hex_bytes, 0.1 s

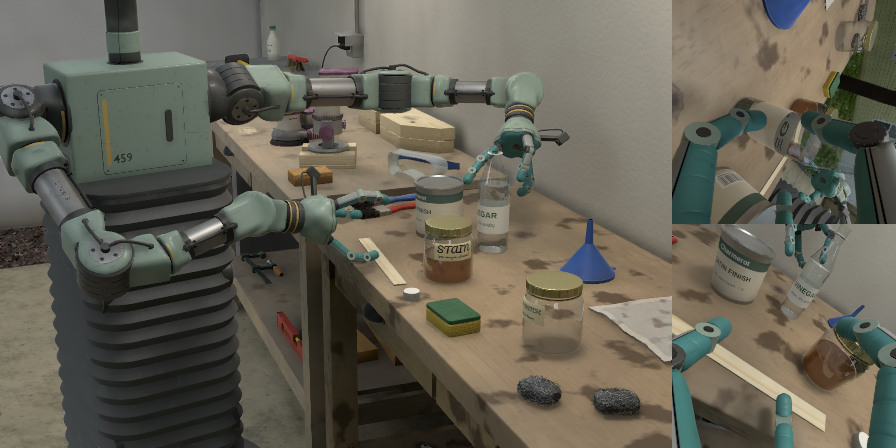R 52 577 1805, 88 22 41, 42 0 -91, 105, tips 0 -61 147, 52 30 147, -52 30 147. L 343 536 1924, -18 62 -77, 37 -68 -63, 81, tips 0 27 147, 23 -13 147, -79 -45 142. Camera 664, -1 30 95, 100 2 0

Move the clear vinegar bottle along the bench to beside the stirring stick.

8008008008008008004218008008008008008008008008007DA8178678008008006FC800800800800800800800800800
